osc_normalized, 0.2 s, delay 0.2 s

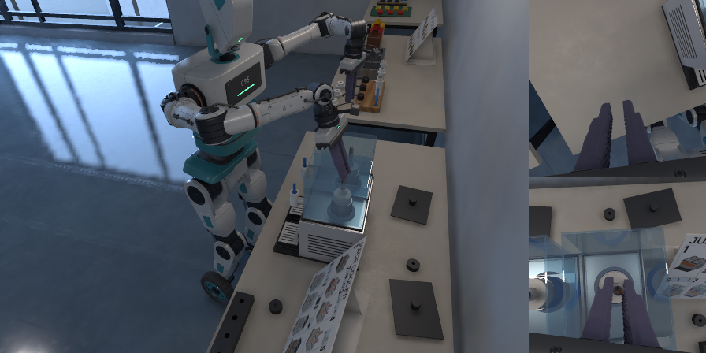R 589 -114 1084, 35 2 -94, 5 -100 0, 13. L 420 300 1100, 0 0 -100, 0 -100 0, 16. Base. Camera 922 -961 1809, -47 62 -63, 83 56 -6

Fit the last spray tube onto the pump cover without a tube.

[0.000, 0.001, -0.049, 0.000, 0.000, 0.000, 0.99, 0.000, 0.000, 0.000, 0.000, 0.000, 0.000, 0.75, 0.000, 0.000, 0.000]
